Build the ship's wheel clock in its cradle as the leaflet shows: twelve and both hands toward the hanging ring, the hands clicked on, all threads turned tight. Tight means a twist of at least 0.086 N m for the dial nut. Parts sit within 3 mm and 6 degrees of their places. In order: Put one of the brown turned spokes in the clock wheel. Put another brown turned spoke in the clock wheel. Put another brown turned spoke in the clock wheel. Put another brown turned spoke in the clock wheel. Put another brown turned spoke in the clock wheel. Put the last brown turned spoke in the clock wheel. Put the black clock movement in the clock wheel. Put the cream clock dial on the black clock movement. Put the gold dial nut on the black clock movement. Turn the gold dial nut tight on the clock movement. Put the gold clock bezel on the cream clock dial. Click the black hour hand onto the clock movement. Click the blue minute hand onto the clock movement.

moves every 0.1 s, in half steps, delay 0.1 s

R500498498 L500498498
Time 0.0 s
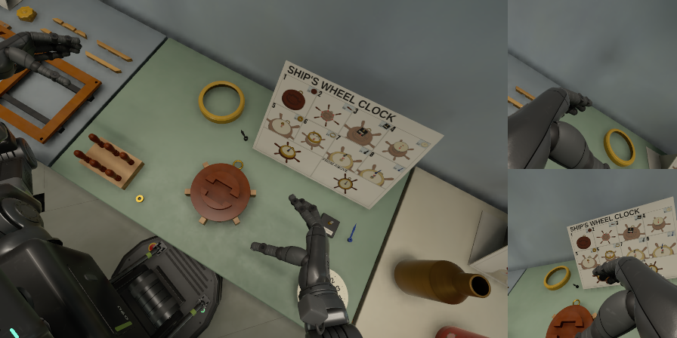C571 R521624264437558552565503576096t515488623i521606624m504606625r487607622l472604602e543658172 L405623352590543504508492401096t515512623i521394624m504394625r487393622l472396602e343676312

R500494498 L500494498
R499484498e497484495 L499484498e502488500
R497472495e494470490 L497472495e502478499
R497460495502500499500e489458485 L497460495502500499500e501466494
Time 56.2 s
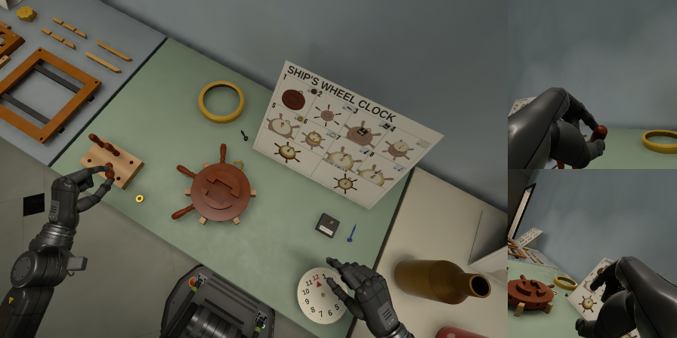C571 R554647240450567555483430570029t515516624i515577626m506544574r490540566l478539560e609603132 L427649292546552572517574435007t515469624i516441625m506455562r490458556l478459551e396640166

L556508466515524522500
L556510466517524525500
L557516463517524525500t502489497r500499500
L557520463515524524500
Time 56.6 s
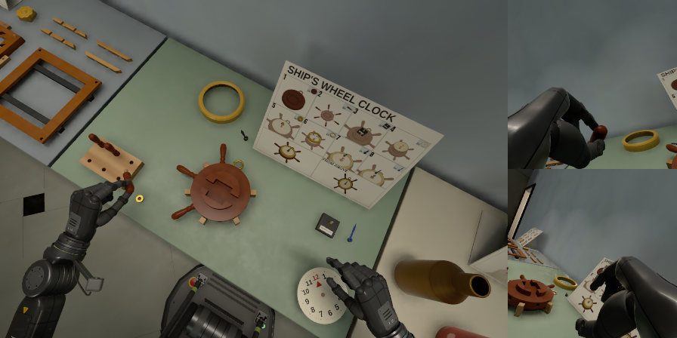C571 R554647240450567555483430570029t515516624i515577626m506544574r490540566l478539560e609603132 L439651284549552570492583444007t515469624i516441625m506455562r490458556l478459551e403641161

L559524461515524524500
L562528460515524524500e522500487
L562532458513524524500e509496490
L564536456513526524500e478488499
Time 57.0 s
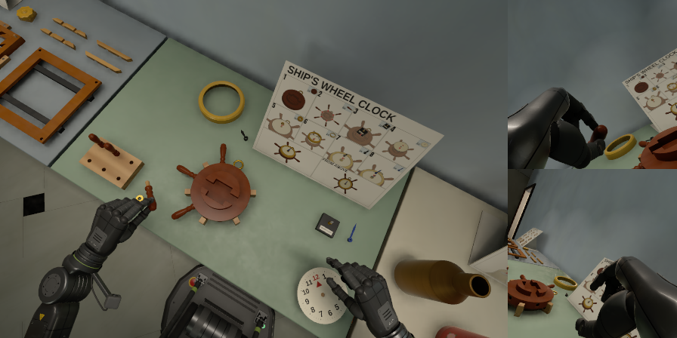C571 R554647240450567555483430570029t515516624i515577626m506544574r490540566l478539560e609603132 L454657273551554567465584459007t516469624i516441625m506455562r490457556l478459551e407641158

L564542456513526524500e456484510
L565548452515526524500e448486518
L565552452513526524500e451490525
L568558449513526524500e453496534
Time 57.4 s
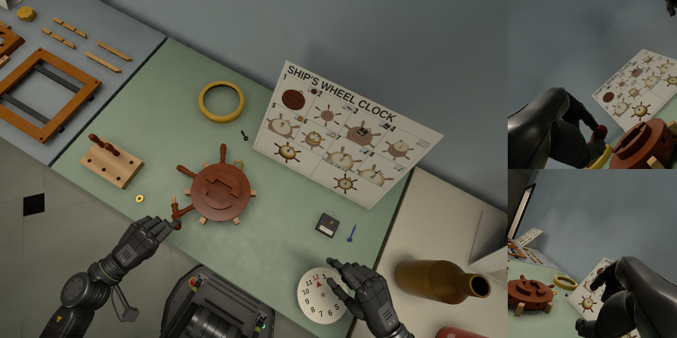C571 R554647240450567555483430570029t515516624i515577626m506544574r490540566l478539560e609603132 L466666264553556564447580474007t516469624i516441625m506455562r490457556l478459551e398639161

L568562449513524524500e457502541
L568566449511524523500e471510540
L563562456509522521500
L554558464508520518500
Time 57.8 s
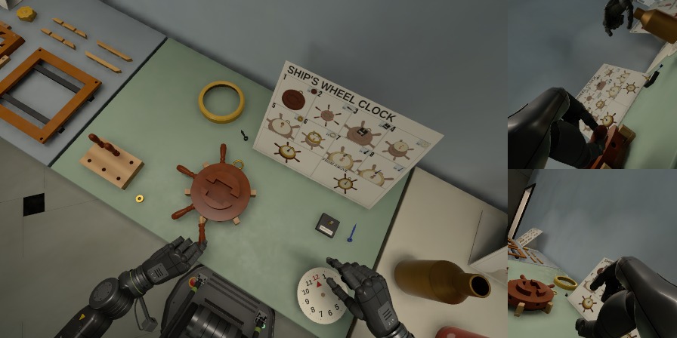C571 R554647240450567555483430570029t515516624i515577626m506544574r490540566l478539560e609603132 L481680253554560560431571491007t516469624i516441625m506455562r490457556l478459551e393641169

L540542481505514514500
L518522502
L503508513500502502500
L500502510
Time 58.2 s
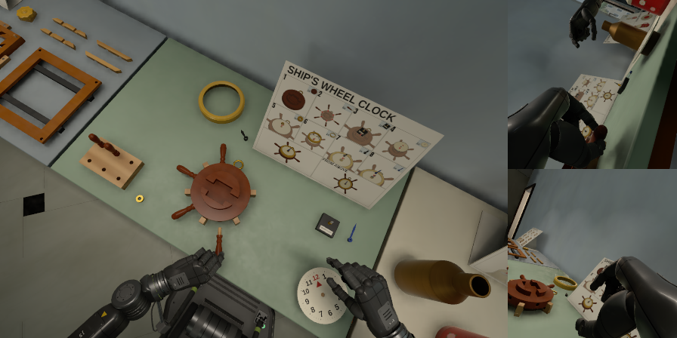C571 R554647240450567555483430570029t515516624i515577626m506544574r490540566l478539560e609603132 L488687250554562558425566499007t516469624i516441625m506455562r490457556l478459551e394644173

hold
hold
L500494510
L498492516500498500500
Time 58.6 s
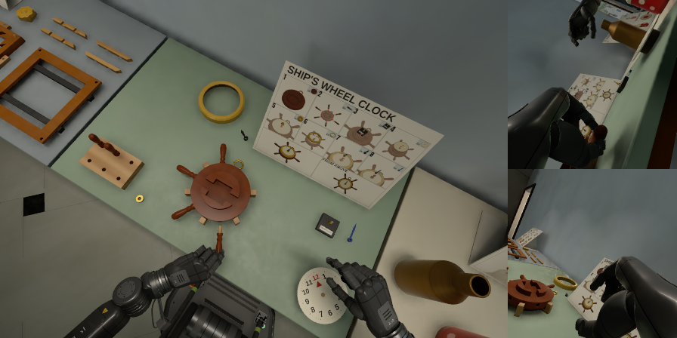C571 R554647240450567555483430570029t515516624i515577626m506544574r490540566l478539560e609603132 L488687250554562557425566499007t516469624i516441625m506455562r490457556l478459551e393644174

L499494514
L498498508500498500500
hold
hold
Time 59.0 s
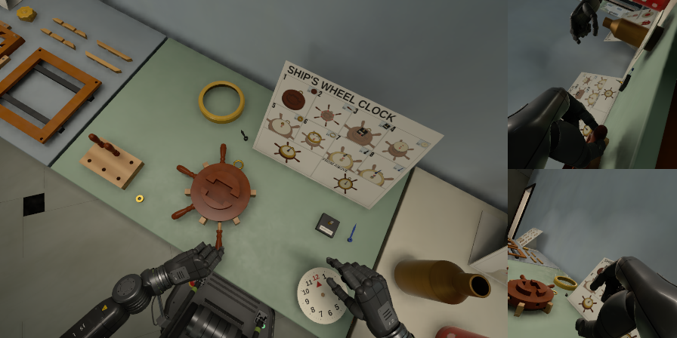C571 R554647240450567555483430570029t515516624i515577626m506544574r490540566l478539560e609603132 L488686252553562558425566499007t516469624i516441625m506455562r490457556l478459551e393644175

hold
L501500502
L501500504
L500498508
L499498514
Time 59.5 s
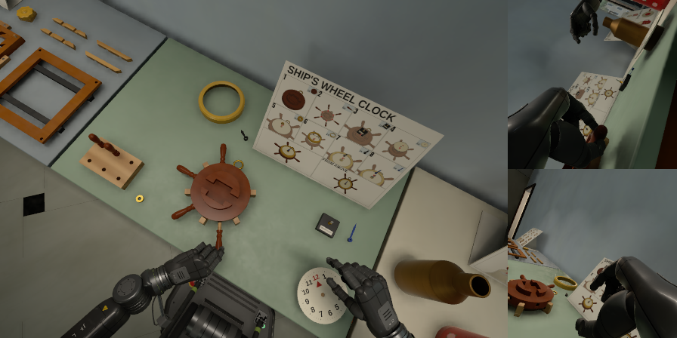C571 R554647240450567555483430570029t515516624i515577626m506544574r490540566l478539560e609603132 L488686253553562558425566499007t516469624i516441625m506455562r490457556l478459551e393645175

L500500516
L499500512
hold
hold
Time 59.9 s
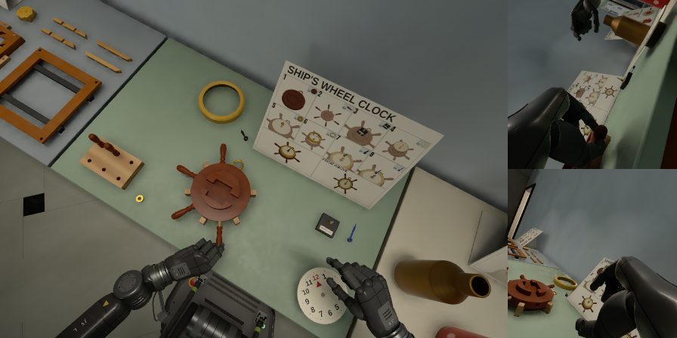C571 R554647240450567555483430570029t515516624i515577626m506544574r490540566l478539560e609603132 L488686255553562558425566499007t516469624i516441625m506455562r490457556l478459551e393645178

L500500502
L499500504
L500500510
L500500516
L501500521
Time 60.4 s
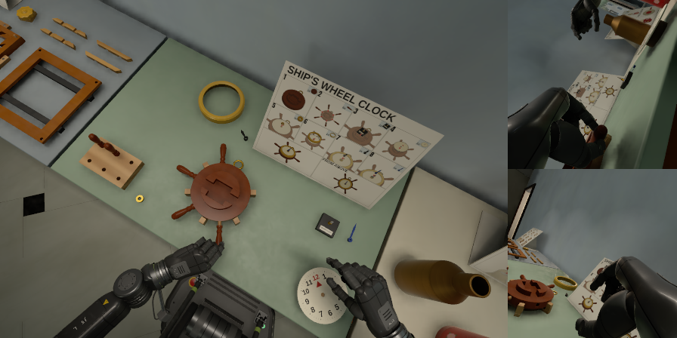C571 R554647240450567555483430570029t515516624i515577626m506544574r490540566l478539560e609603132 L488686256553562558425566499007t516469624i516441625m506455562r490457556l478459551e393646179

L499500520t501491498i500508498
L499500514t500497499i500503499
Lt500501500i500499500
Lt500502500
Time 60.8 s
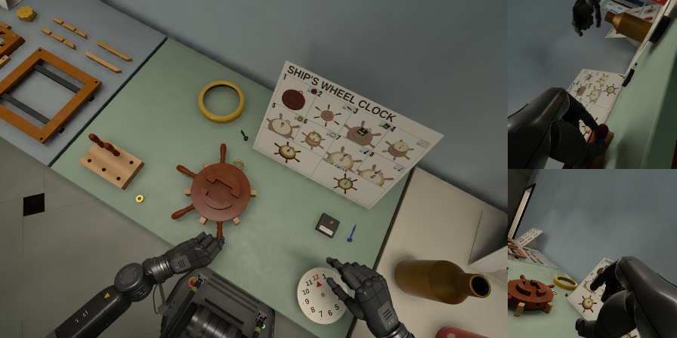C571 R554647240450567555483430570029t515516624i515577626m506544574r490540566l478539560e609603132 L488686259553562558425566499007t516470624i516440626m506455562r490457556l478459551e392647182

Lt499502500i500498500
Lt500503500i500497500
Lt500504500i500493500m500500502r500501502l500501501
Lt499502500m500501505r500502504l500501503
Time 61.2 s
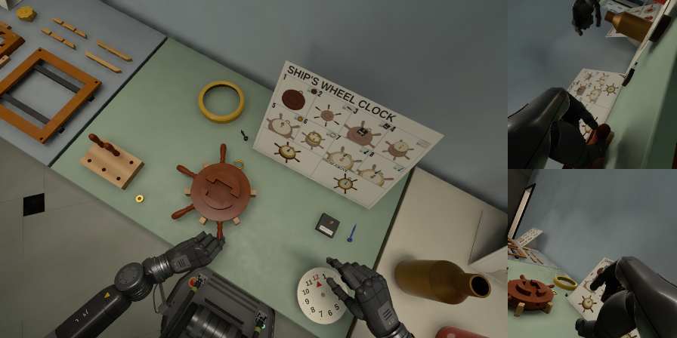C571 R554647240450567555483430570029t515516624i515577626m506544574r490540566l478539560e609603132 L488686259553562558425566499013t516473624i516436626m506455563r490457556l478459551e392647182

Li499496500m500503506r500501503
Lm500500506r500501506l501501506
Lm500499504l501500504
Lm500499504r500501505
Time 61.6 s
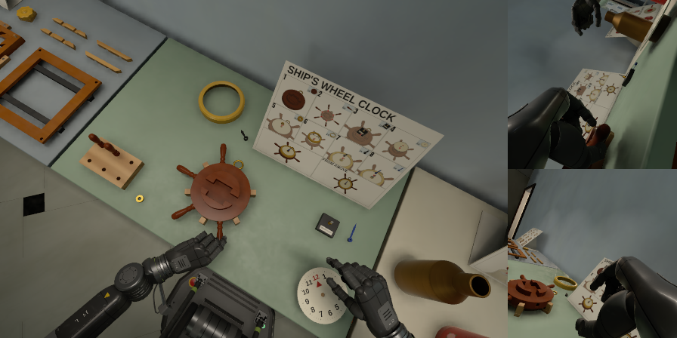C571 R554647240450567555483430570029t515516624i515577626m506544574r490540566l478539560e609603132 L488686259553562558425566499015t515474624i515432626m507456570r490459563l478460557e392647182

Lr500500502l500500502
Lr500500502
Lm500500502
L496494499t500503500i500497500
L470472486497500497500t500505500i500496500l501501501
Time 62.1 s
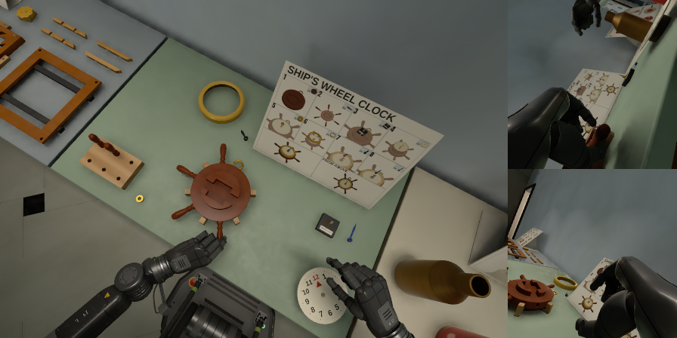C571 R554647240450567555483430570029t515516624i515577626m506544574r490540566l478539560e609603132 L488686259553562558425566499015t515474624i515432626m507456573r490460566l478460559e392646181

L443450482492498492500
L432450508481496485500i500498500
L436464542474494479500
L438474561471494476500
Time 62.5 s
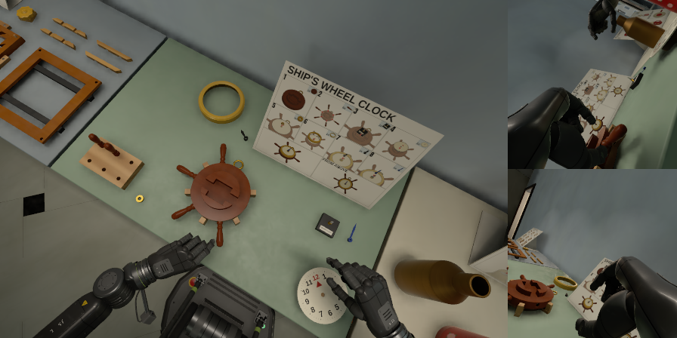C571 R554647240450567555483430569029t515516624i515577626m506544574r490540566l478539560e609603132 L477678258557563553430571491022t515479624i515428626m507456574r490460566l479461560e382638180

L437476565471492474500
L438476561473490475500
L437478556473490477500e485492519
L437480556471490476500
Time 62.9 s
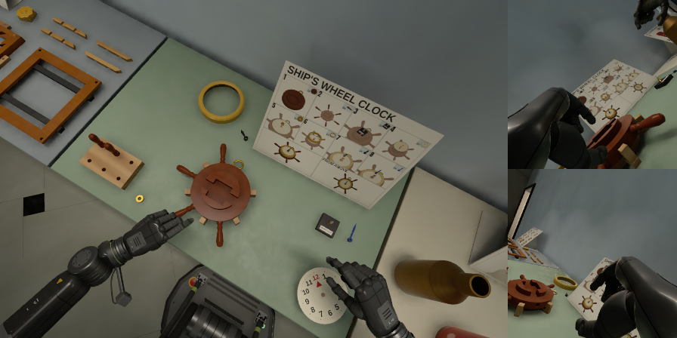C571 R554647240450567555483430570029t515516624i515577626m506544574r490540566l478539560e609603132 L464672270565562544445578471022t515479624i515428626m507456574r490460566l479461560e377636186

L437482556471490474500
L437484556473488475500
L437486554473488475500
L440488551473486475500
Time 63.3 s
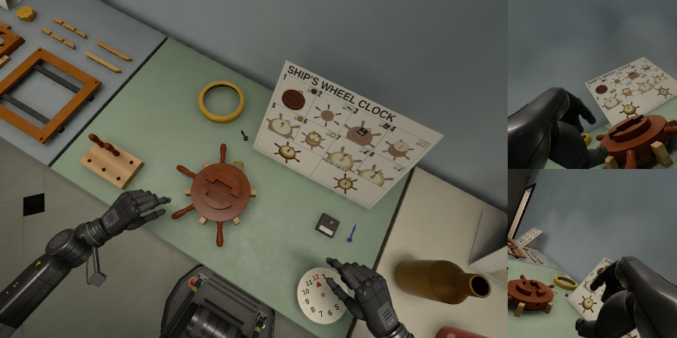C571 R554647240450567555483430570029t515516624i515577626m506544574r490540566l478539560e609603132 L450669282574557536463579451022t515479624i515428626m507456574r490460566l479461560e373634191

L440490549475486475500
L438492549475486475500
L439494547475484475500
L439496545475482475500
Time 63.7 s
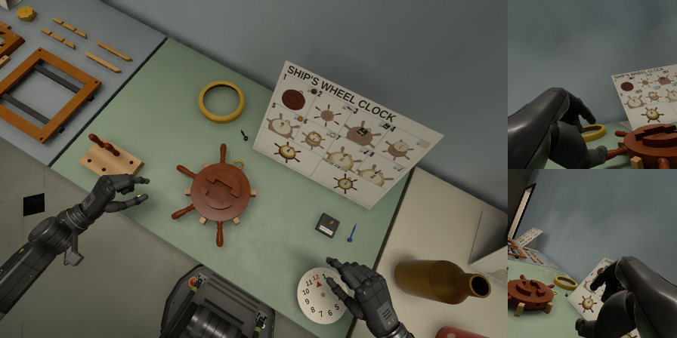C571 R554647240450567555483430570029t515516624i515577626m506544574r490540566l478539560e609603132 L435666293581548534486572432022t515479624i515428626m507456574r490460566l479461560e371632195

L440498543475484475500
L440498541477484478500
L440500541475482477500
L443502539477480476500
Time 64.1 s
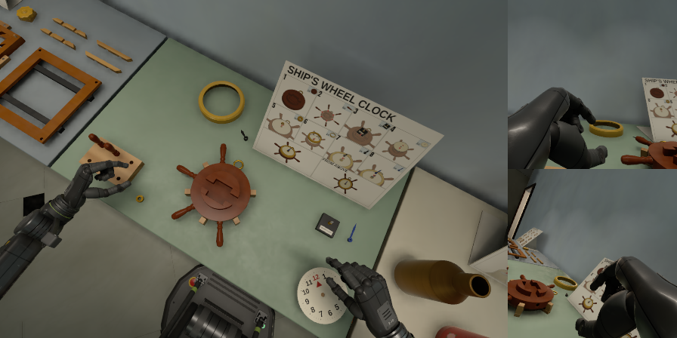C571 R553647240450567555483430570029t515516624i515577626m506544574r490540566l478539560e609603132 L424665301584541535504561421022t515479624i515428626m507456574r490460566l479461560e370631198

L441504539477478476500e503504505
L444506535477478478500e503504505
L444508534477478478500
L445508532479478478500
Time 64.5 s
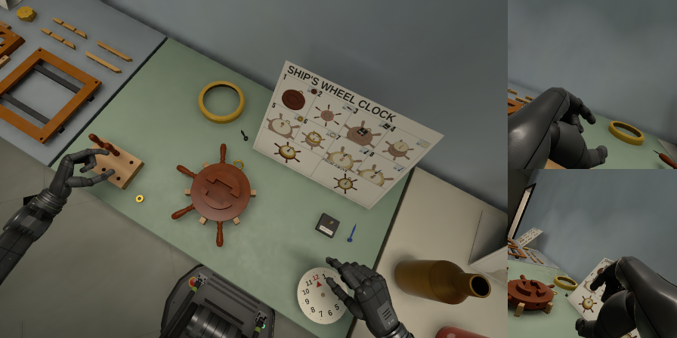C571 R553647240450567555483430570029t515516624i515577626m506544574r490540566l478539560e609603132 L411666309585532542526544414022t515479624i515428626m507456574r490460566l479461560e370631200

L445510532479478478500
L445512530479478478500
L446514528479476478500
L446514526478474480500
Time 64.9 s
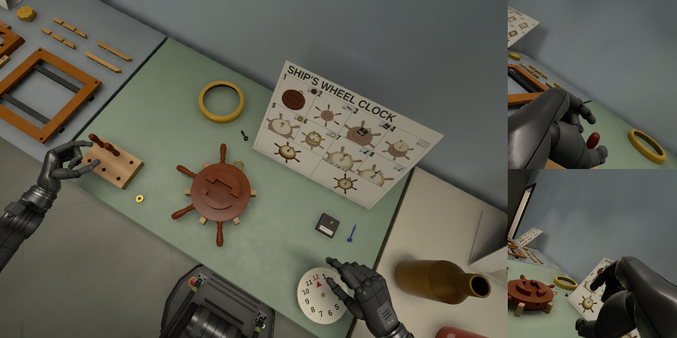C571 R553647240450567555483430570029t515516624i515577626m506544574r490540566l478539560e609603132 L397669316581525552548522415022t515479624i515428626m507456574r490460566l479461560e369630202

L449516524478474480500
L456518526480476483500
L469520527483480485500
L495520528490486491500
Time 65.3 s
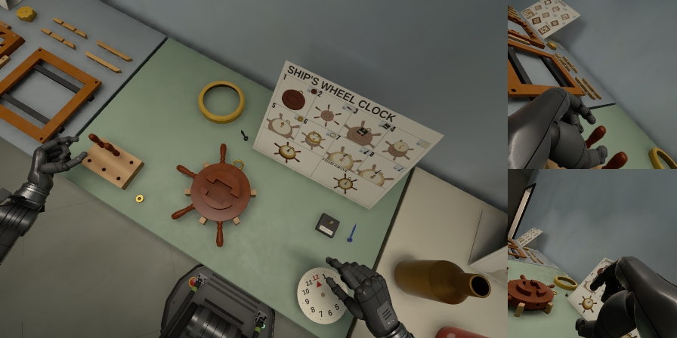C571 R553647240450567555483430570029t515516624i515577626m506544574r490540566l478539560e609603132 L388672321575523562562504422022t515479624i515428626m507456574r490460566l479461560e369631204

L518518527
L520510517
hold
L504500501
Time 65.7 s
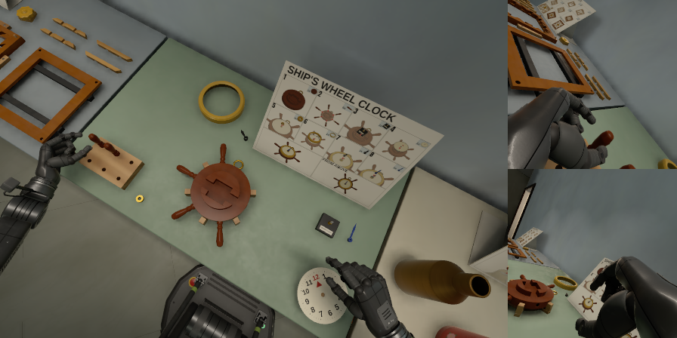C571 R553647240450567555483430570029t515516624i515577626m506544574r490540566l478539560e609603132 L390675325573522564566500425022t515479624i515428626m507456574r490460566l479461560e372634206

hold
hold
L511502507
L517506513
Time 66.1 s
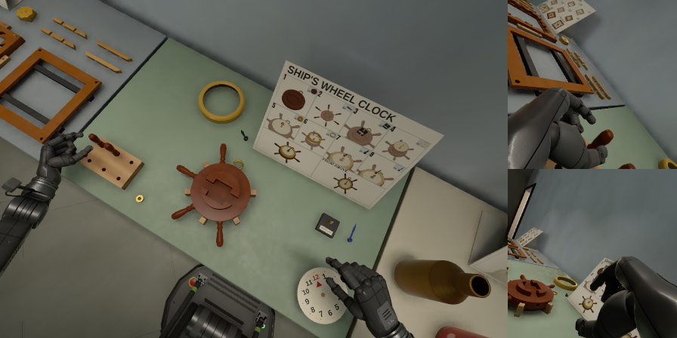C571 R553647240450567555483430570029t515516624i515577626m506544574r490540566l478539560e609603132 L390676326573522564566500425022t515479624i515428626m507456574r490460566l479461560e372635206

L520508517
L520506517
L514504510
hold
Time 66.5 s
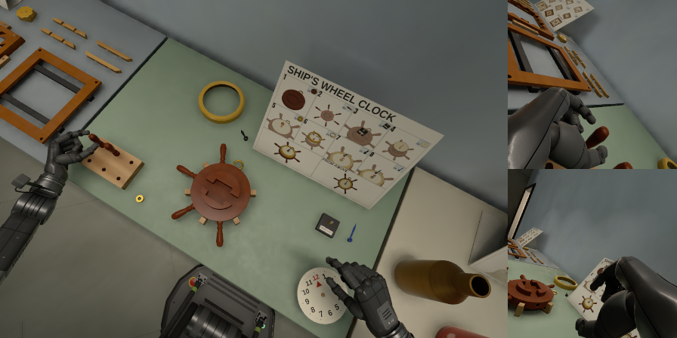C571 R553647240450567555483430570029t515516624i515577626m506544574r490540566l478539560e609603132 L394677329573522564566500425022t515479624i515428626m507456574r490460566l479461560e374637209

hold
Lt500497501i500503500
Lt500495501i500506500
Lt500495500
